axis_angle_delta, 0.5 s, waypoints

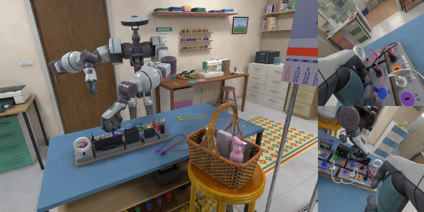R 634 -329 262, 0 0 -100, 100 0 0, 8, tips 24 38 133, 26 79 136, 9 55 93. L 876 -222 103, 6 3 -100, -50 87 0, 0, tips 25 -48 133, 28 -69 135, 9 -56 78. Base. Camera 1792 -115 576, -92 16 -35, 19 98 -4

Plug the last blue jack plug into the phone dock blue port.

right position: 0.0 0.1 -0.1; rotation: 0.05 0.69 -0.73 0.5; gripper: 0.8; thumb: 0.0 0.0 0.0; index: 0.0 0.0 0.0; middle: 0.0 0.0 0.0
left position: 0.2 -0.2 -1.3; rotation: -1.00 0.04 0.00 2.5; gripper: 0.0; thumb: 0.1 -0.5 -0.3; index: 0.1 0.5 -0.2; middle: 0.0 0.1 0.1
base: 0.0 0.0 0.0
